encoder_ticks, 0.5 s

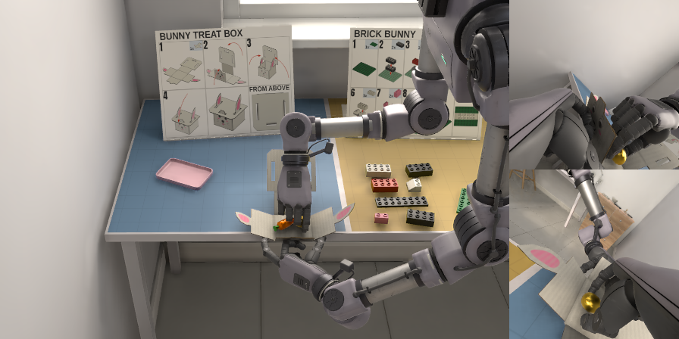R joints -7 -10 94 -152 87 88, 322 -9 17, 0 0 -100, 2 100 0, 18, tips 15 23 125, 22 69 125, 5 43 74, -11 40 66, -27 38 59. L joints -10 4 70 117 -60 -40, 341 38 11, 2 -100 -1, -100 -2 -7, 76, tips 14 20 120, 20 -31 83, 5 -112 125, -11 -33 67, -26 -32 62. Torso joints 503. Base. Camera 418 1032 985, 1 -79 -61, -100 0 -1
1964,1939,3114,314,3037,3051,18,15,23,125,22,69,125,5,43,74,-11,40,66,-27,38,59,1934,2092,2843,3376,1363,1590,76,14,20,120,20,-31,83,5,-112,125,-11,-33,67,-26,-32,62,503,0,0,2048

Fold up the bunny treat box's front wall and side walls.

1963,1941,3106,312,3027,3046,17,14,24,125,22,69,126,5,43,73,-12,40,66,-27,38,59,1887,2070,2960,3323,1398,1658,74,22,18,121,20,-31,84,5,-110,125,-10,-33,67,-25,-32,63,502,0,0,2048
